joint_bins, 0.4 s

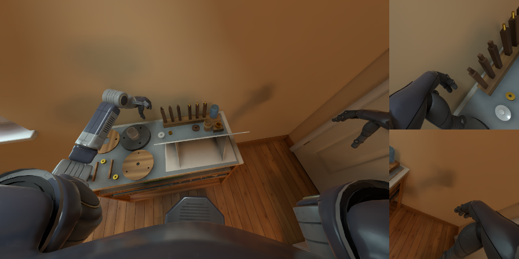R joints 86 57 -37 82 61 -95 -30, 392 -572 340, 0 0 -100, 100 0 0, 96, tips 15 -12 123, 21 106 124, 4 106 125, -13 107 122, -28 104 102. L joints 55 49 -67 81 42 -64 5, 586 294 198, 1 1 -100, -99 15 0, 59, tips 15 -9 124, 24 -83 126, 6 -84 126, -10 -40 66, -21 -39 60. Torso joints 695. Base. Head 2 57. Camera 104 2 763, 55 2 -84, 3 -100 0

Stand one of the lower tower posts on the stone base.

128 128 128 128 128 128 128 255 128 128 128 128 128 128 128 128 128 128 128 128 128 128 128 73 147 138 118 84 98 228 158 128 128 128 128 128 128 128 128 128 128 128 128 128 128 128 128 128 128 128 128 128
